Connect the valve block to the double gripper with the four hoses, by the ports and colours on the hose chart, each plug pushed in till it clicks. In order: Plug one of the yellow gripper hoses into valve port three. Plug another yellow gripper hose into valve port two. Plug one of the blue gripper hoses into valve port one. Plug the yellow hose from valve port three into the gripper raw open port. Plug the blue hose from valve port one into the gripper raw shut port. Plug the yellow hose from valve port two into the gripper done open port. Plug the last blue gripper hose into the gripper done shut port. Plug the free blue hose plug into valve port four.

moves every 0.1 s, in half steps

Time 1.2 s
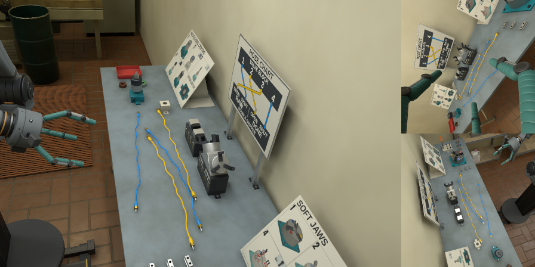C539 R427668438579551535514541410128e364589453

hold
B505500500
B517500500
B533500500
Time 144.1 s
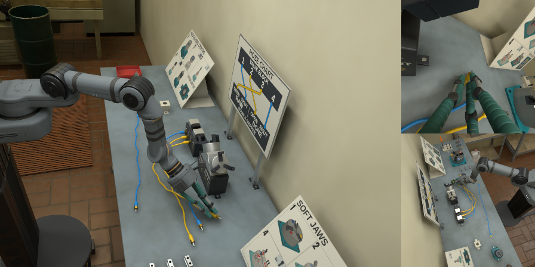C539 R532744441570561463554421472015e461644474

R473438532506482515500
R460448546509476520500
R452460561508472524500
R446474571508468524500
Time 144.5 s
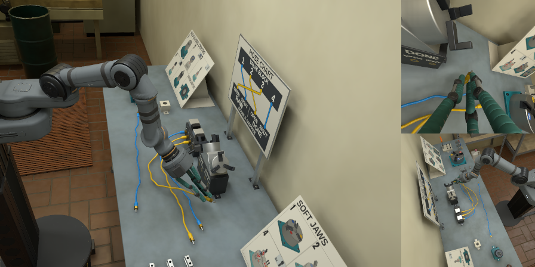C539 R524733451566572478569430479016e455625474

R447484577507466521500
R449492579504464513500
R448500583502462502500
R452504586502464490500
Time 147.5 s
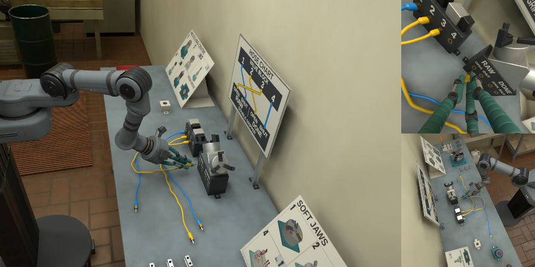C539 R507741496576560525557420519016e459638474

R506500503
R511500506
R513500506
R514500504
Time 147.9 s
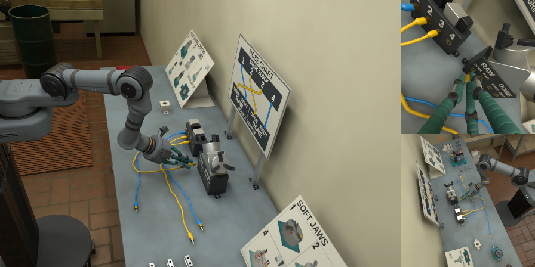C539 R509741497576560525557420519016e459637475

R512500504
R512500504
R514498504
R517498507
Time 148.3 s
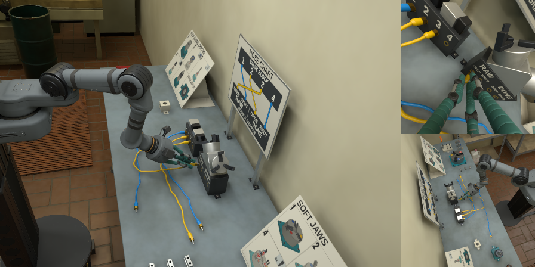C539 R511741497575561525558421518015e460637477

R521498507499500496500
R523500508
R527500508501500496500
R531498511
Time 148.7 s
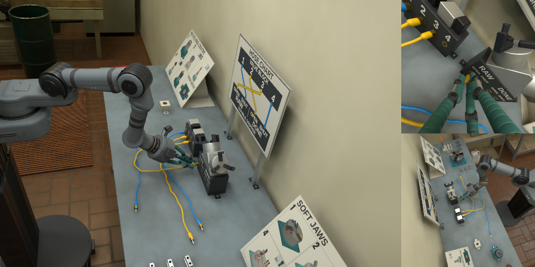C539 R512741497575562524559421518016e460637479

R535498512
R537498512499498492500
R537496512
R535496512
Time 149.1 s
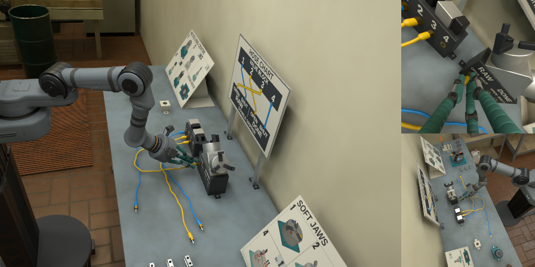C539 R514740498575561524558421518016e460637480

R532498513501498492500
R523502510
R515500506
R506500503500498498500
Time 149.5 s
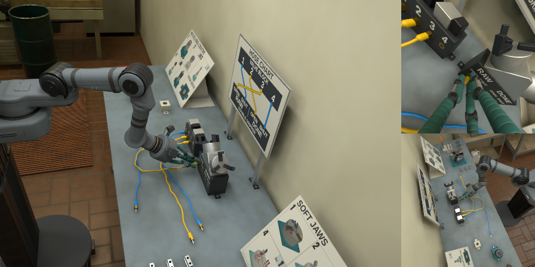C539 R514741498576561524558420518016e460637480

R496500501
R488500498498498500500
R486500498
hold
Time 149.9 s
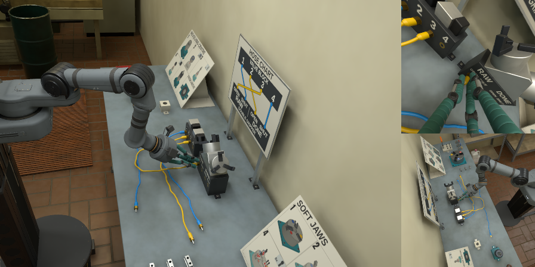C539 R514741498576560524557420519016e460637479

hold
hold
hold
hold
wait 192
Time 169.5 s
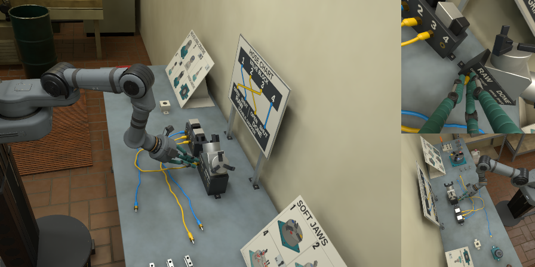C539 R514741498576560524557420519016e460637479

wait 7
R490500498501500504510
R492500499501500504508
hold
R498498500
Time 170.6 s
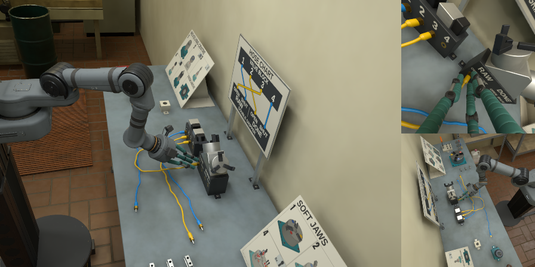C539 R513740498575561524558421519024e460636479

R496494499
R491486494
R484472487500504500500
R479462477500506502500
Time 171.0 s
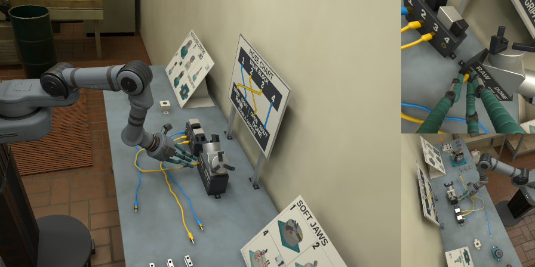C539 R511737496575561523559421518024e458633478

R480458460499514506500
R483460441498524512514
R491470428497534518500
R500480421497540522500
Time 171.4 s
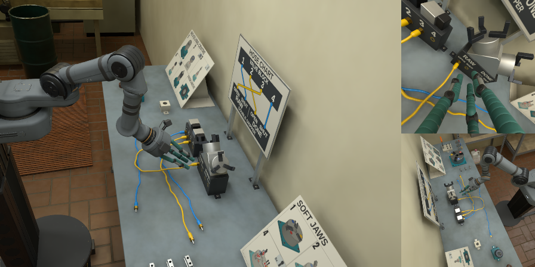C539 R507729484573568510567427509030e452620477

R506488422499544522500
R510496425501546520500
R513500427501548516500
R515502430500552510500
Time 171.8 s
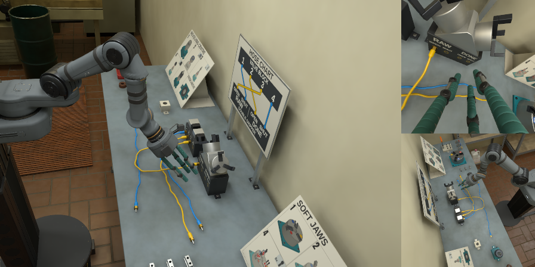C539 R509727467561578487576437484038e449613481

R517504432500552502500
R519508432497550495500
R519514432494550489500
R520518434488548486500
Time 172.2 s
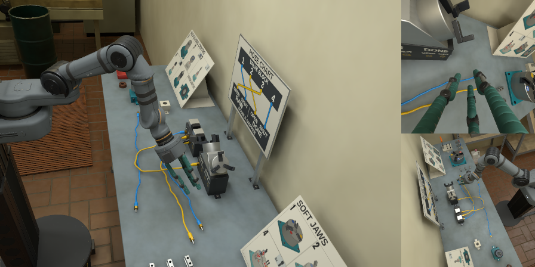C539 R513729452554576464563435458038e452618484

R520522436484546483500
R520528440482542483500
R518536452484536487500
R515542466485532490500
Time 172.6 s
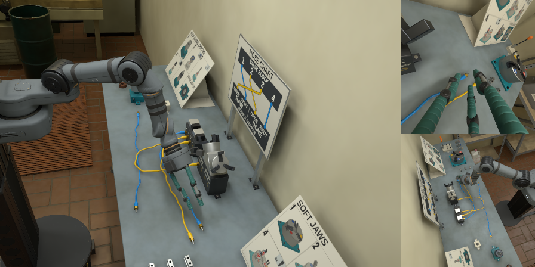C539 R518735439547566441541425449038e459633488

R509540481489524492500
R503534492493514495500
R501522496496508497500
R500512500
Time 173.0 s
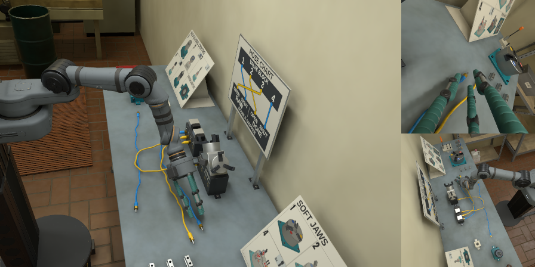C539 R519742436541560432531420449038e462645491

hold
R502502500
hold
hold
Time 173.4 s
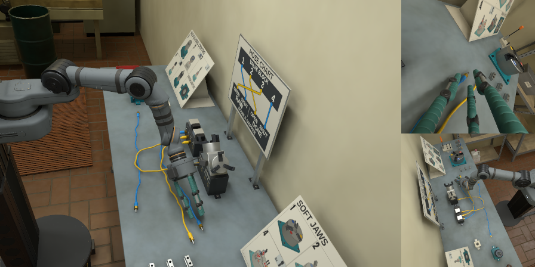C539 R519743436541560432531420449038e462646491

R505506495500502500497
R507514491500502500492
R508522489
R506524491500500498495
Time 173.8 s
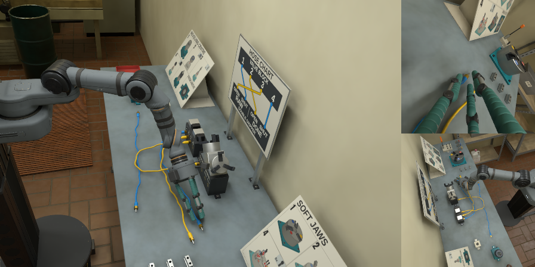C539 R521746435540560431531420448030e463650490

R505522495
R502518498500500500495
R500514500
R502510500
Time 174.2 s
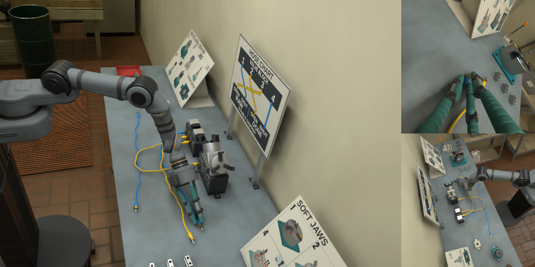C539 R521750434540560431530420448022e463654489

hold
R500508500500500500478
hold
R502508500
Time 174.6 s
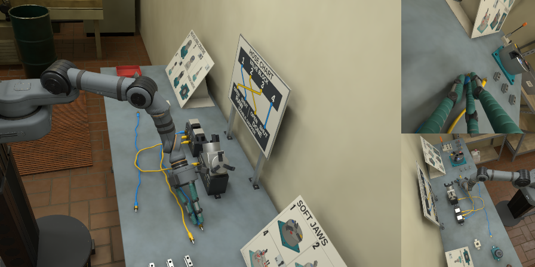C539 R521750434540559430530420449017e463655490

hold
hold
hold
hold
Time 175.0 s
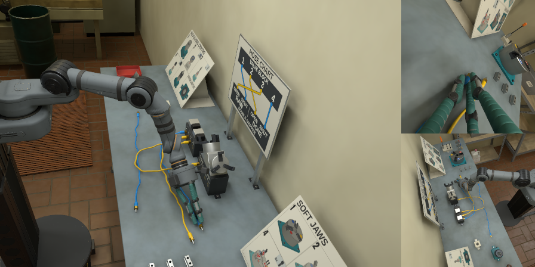C539 R521750434540559430530419449016e463655490

hold
hold
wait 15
R502492500
R502474500502498500500
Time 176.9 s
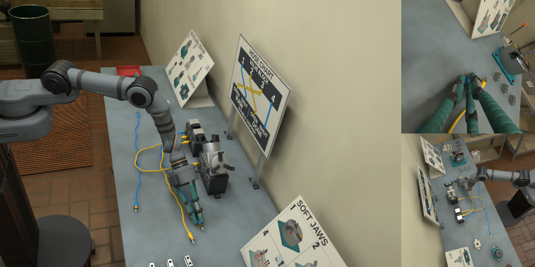C539 R521749434541560431530420449015e463654490

R497448506504490503500
R490432513507478505500
R481434527513468510500
R475446543516460515500
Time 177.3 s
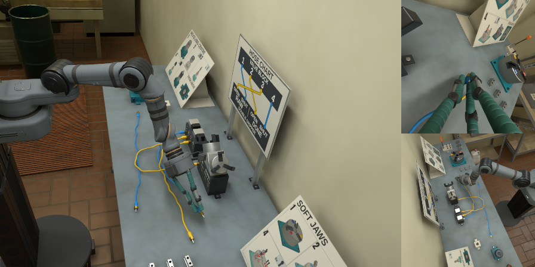C539 R519735439550566444544425451015e459636486

R471462554518458517500
R471476558517456519500
R474486561513452518500
R474492563510450514500
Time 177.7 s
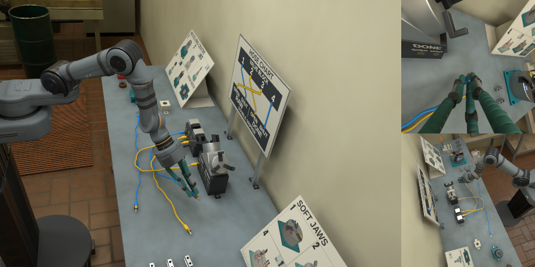C539 R513730452555578469568437463015e451619482

R476498565505450509500
R477502567502448502500
R481504568501448494500
R483508570500450486500
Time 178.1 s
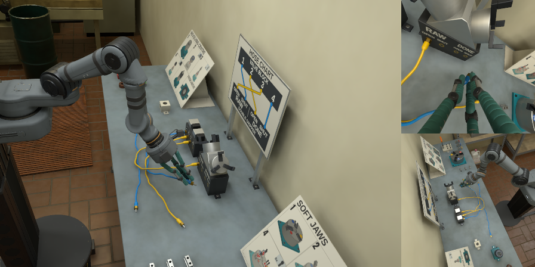C539 R508730466563577492576436491015e449615477

R485512570501452480500e517530458
R489516571501452478500
R497522568503454478500
R506526562505460479500
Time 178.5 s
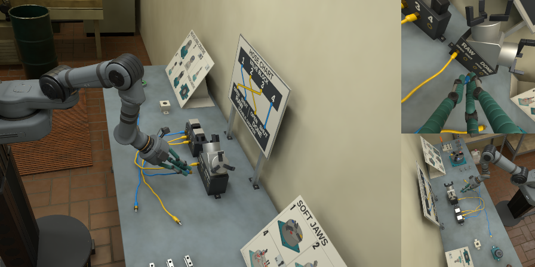C539 R506734481574566516564425515015e453624469

R517532549506468485500
R522534530506476491500
R518526515503484494500
R511516506501492496500
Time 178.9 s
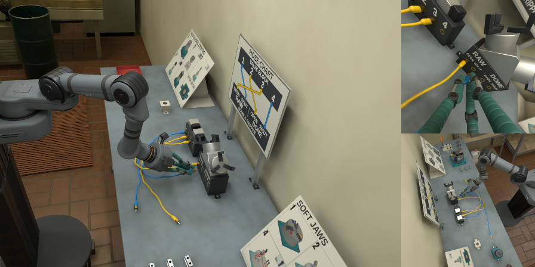C539 R510740487574560529556420522015e457636464

R506506503
hold
hold
hold
hold
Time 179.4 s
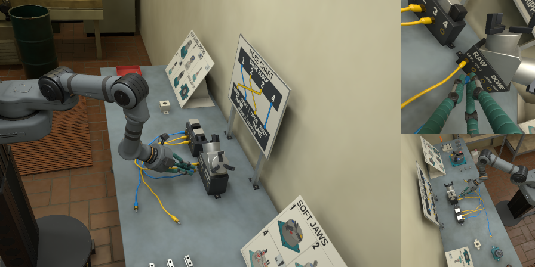C539 R511740487574560530556420522015e457637464

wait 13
R504500503
R509500506500502502500
R513500508
R513500506500502502500
